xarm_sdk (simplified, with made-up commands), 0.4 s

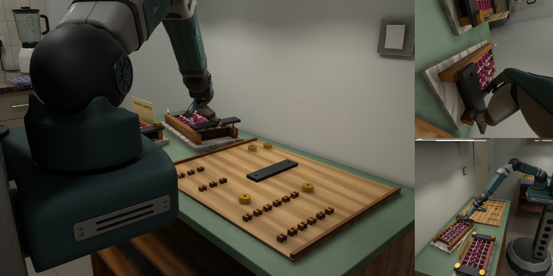R 615 496 908, 63 -7 -77, 12 99 0, 21, tips 16 22 124, 16 71 125, 7 45 63. Base. Camera -66 -448 1254, 54 78 -33, 82 -57 -1
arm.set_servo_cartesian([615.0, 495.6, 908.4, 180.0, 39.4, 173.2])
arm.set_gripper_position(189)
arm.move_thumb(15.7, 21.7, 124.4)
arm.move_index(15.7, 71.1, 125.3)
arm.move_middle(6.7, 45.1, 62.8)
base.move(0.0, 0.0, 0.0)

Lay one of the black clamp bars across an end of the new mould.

arm.set_servo_cartesian([615.7, 498.3, 908.3, 180.0, 39.4, 173.3])
arm.set_gripper_position(59)
arm.move_thumb(16.7, 38.4, 120.5)
arm.move_index(17.1, 56.1, 121.3)
arm.move_middle(6.7, 44.4, 63.6)
